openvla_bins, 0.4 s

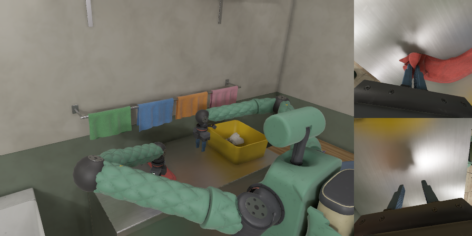R 145 184 1640, -3 92 40, 57 34 -75, 44. L -103 355 1422, -3 91 40, 32 -38 87, 7. Base. Camera 948, 3 -92 -40

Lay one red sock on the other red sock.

128 128 129 128 128 128 103 127 97 143 129 104 117 16 128 128 128
